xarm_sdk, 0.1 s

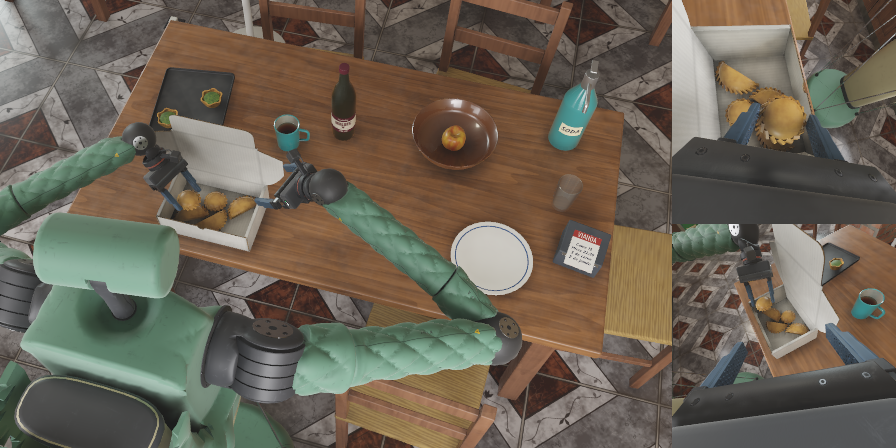R 585 -75 307, 25 75 -61, 95 -31 0, 110. L 590 196 122, -24 -59 -77, -93 37 1, 66. Base. Camera -309 -484 1809, 48 13 -87, 27 -96 0
right.set_servo_cartesian([584.5, -74.8, 306.9, 180.0, -52.1, 71.9])
right.set_gripper_position(850)
left.set_servo_cartesian([590.3, 196.2, 122.5, 179.4, -39.8, -111.1])
left.set_gripper_position(507)
base.move(0.0, 0.0, 0.0)

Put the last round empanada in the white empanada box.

right.set_servo_cartesian([584.4, -74.9, 306.9, 179.9, -52.2, 71.9])
left.set_servo_cartesian([589.5, 130.2, 119.8, 180.0, -39.7, -111.0])
left.set_gripper_position(491)
